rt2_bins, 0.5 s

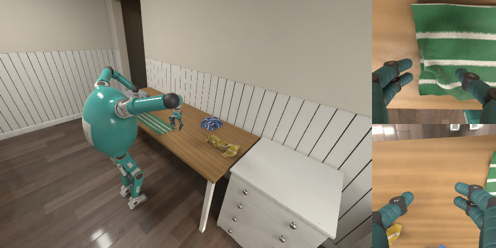R 354 -334 965, 0 0 -100, 0 100 0, 60, tips 0 -39 146, 12 38 147, -12 37 147. L 389 360 851, 1 -3 -100, 1 -100 3, 62, tips 0 40 145, 12 -39 146, -12 -39 147. Base. Camera -386 -1138 1666, 62 59 -52, 71 -71 5

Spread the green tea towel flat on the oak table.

0 128 128 128 128 128 128 133 128 128 128 128 128 128 128 128 128 132 137 147 132 129 159 128 128 128 128 128 128 128 128 128 128 128 128 128
